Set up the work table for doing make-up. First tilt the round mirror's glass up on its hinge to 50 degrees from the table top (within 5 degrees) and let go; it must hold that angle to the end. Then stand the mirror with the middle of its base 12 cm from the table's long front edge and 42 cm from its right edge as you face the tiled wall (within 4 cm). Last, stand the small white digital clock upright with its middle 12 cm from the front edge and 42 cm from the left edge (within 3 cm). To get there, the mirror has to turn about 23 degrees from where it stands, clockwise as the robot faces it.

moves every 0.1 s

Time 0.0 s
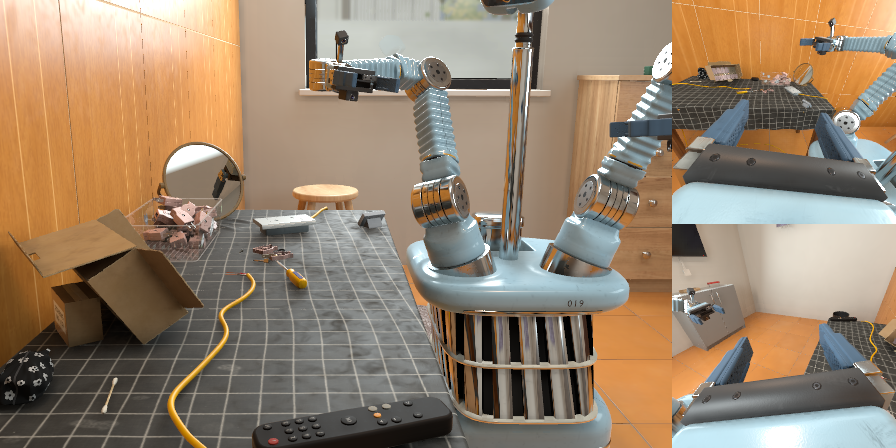C514 R521503572547507412413490452094e560503666 L630524535401507511512510599094e695494604

R500499501500500500497 L500499501
R493501504501503498500
R483505510503507495497
R474508516506511493500
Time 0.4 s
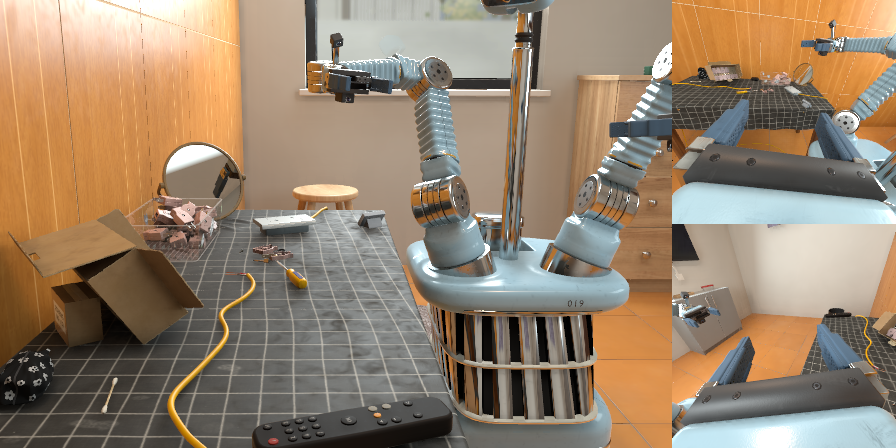C514 R516505575542507409409495458089e561502666 L630524535401507511512510599094e695494604

R468510519507514492497
R465512520507515491500
R465512520507515491497
R465512520508515491500
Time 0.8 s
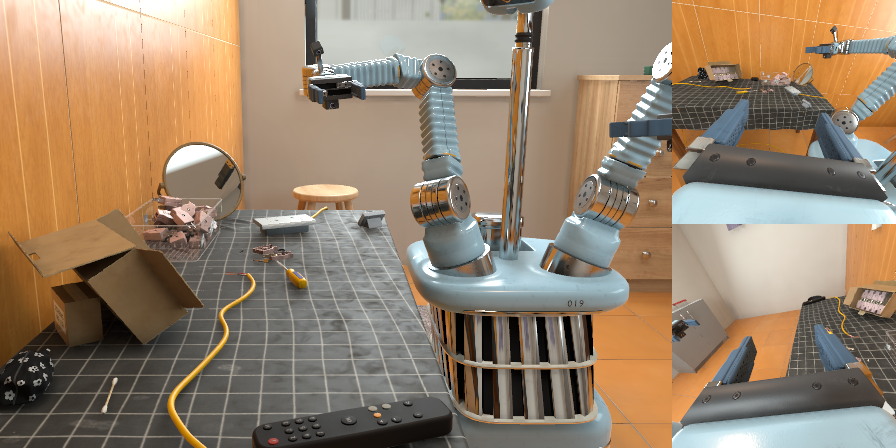C514 R501511583523513404403511478083e564501663 L630524535401507511512510599094e695494604

R465512520508515491497
R464513520507516491500
R465513521507516492497
R465513522508515491500
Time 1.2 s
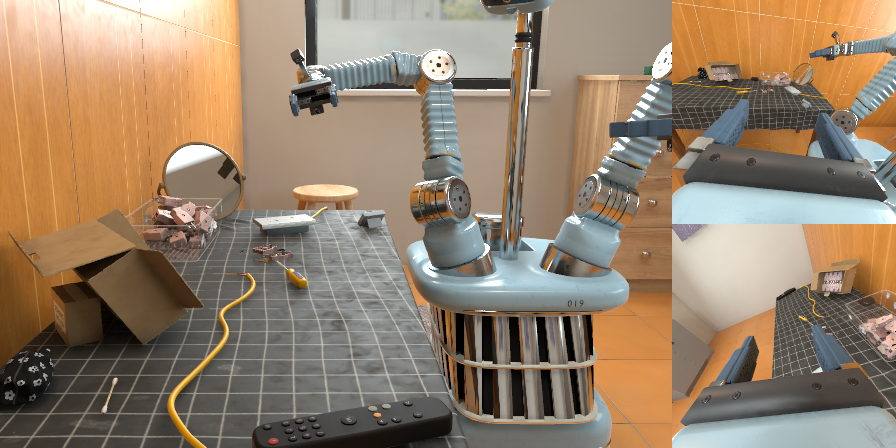C514 R486516591503522403403524502077e564498659 L630524535401507511512510599094e695494604

R465512521508515491500
R465513521507515491500
R465513522507515491495
R466513522507515491500
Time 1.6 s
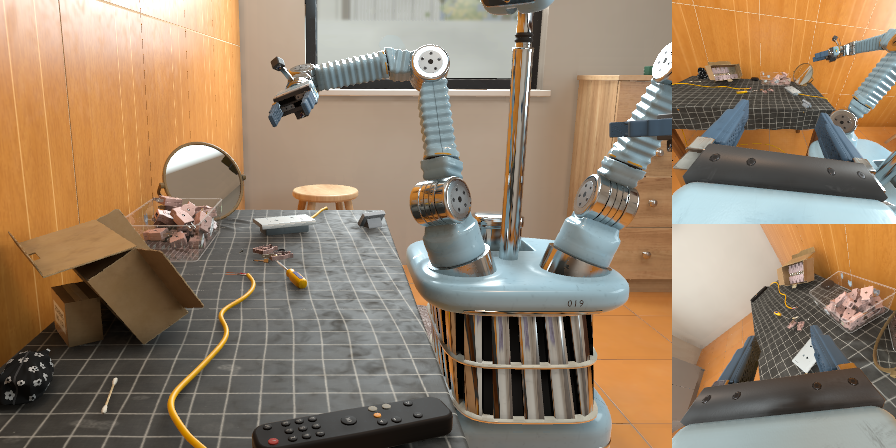C514 R471522601487533406410536525072e559495652 L630524535401507511512510599094e695494604

R466513522508516492497
R466513522508515492500
R466513522508515491497
R466513522507515491500
